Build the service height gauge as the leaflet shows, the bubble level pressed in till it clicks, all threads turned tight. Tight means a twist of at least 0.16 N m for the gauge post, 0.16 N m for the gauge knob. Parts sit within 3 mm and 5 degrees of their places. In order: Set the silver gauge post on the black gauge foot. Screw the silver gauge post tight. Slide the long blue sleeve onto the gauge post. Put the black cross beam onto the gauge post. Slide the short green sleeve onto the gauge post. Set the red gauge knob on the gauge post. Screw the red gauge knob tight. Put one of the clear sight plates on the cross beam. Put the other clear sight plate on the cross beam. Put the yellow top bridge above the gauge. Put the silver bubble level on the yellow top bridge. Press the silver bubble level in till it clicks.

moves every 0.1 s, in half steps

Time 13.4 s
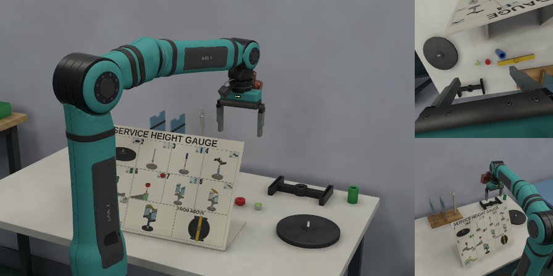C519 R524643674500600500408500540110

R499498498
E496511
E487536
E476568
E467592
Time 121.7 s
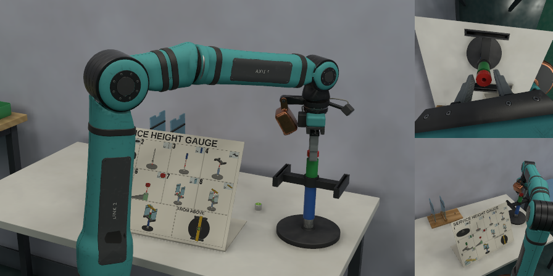C519 R571648640500600500486500401043

hold
hold
R496498499500500500460
R498498498500500500460
R498498498500500500463
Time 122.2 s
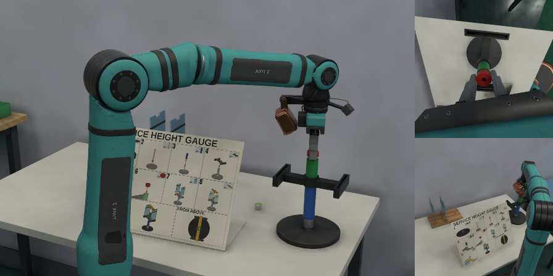C519 R571648640500600500486500401031

hold
R498498498500522500500
R498498498500564500500
R498498498500604500500
R498498499500624500500
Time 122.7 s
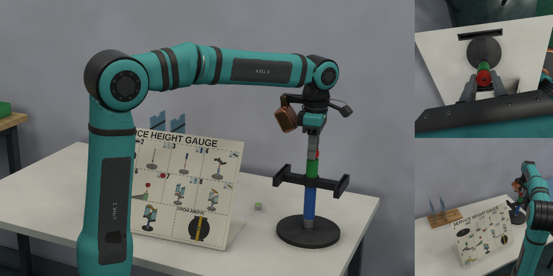C519 R571648640500600500458500409031

R497498499500628500500
R497498500500630500500
R497498500500630500500
R497498498500630500500
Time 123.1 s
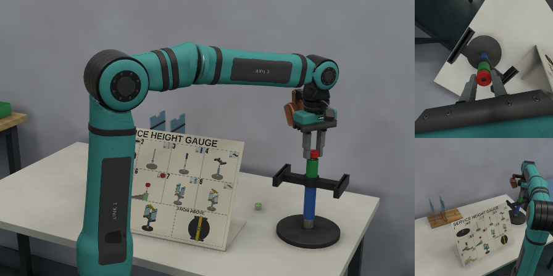C519 R572648640500600500406500465031

R496498499500630500500
R496498499500630500500
R496498498500630500500
R498498498500630500500
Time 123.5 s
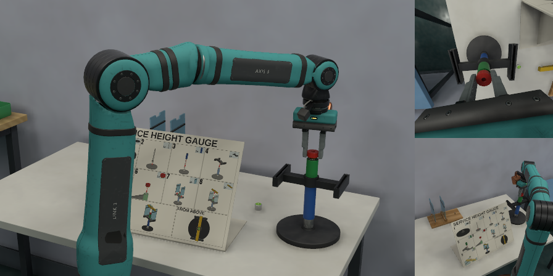C519 R571648640500600500408500540031

R497498499500630500500
R497498500500630500500
R496498499500630500500
R497498498500630500500
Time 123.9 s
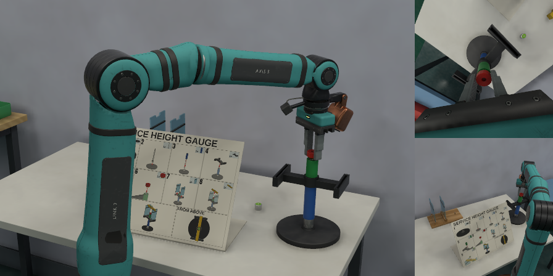C519 R572648640500600500463500593031

R496498499500630500500
R496498499500630500500
R496498500500630500500
R496498499500630500500
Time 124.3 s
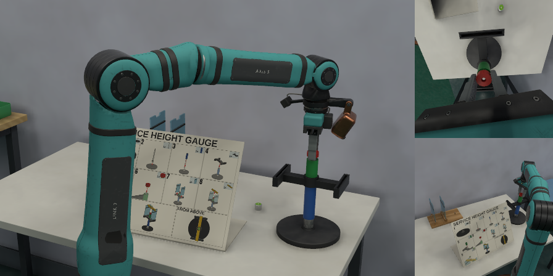C519 R571648640500600500539500592031

R497498499500630500500
R497498499500630500500
R497498500500630500500
R497498501500630500500
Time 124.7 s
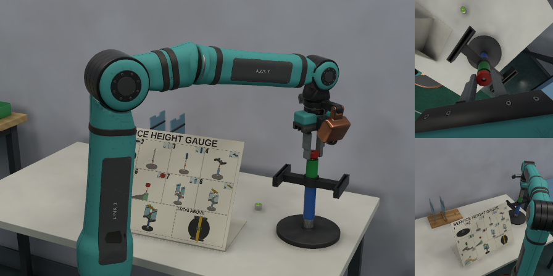C519 R571648640500600500592500538031

R498498499500630500500
R498498500500630500500
R498498500500606500500
R498498498500566500500
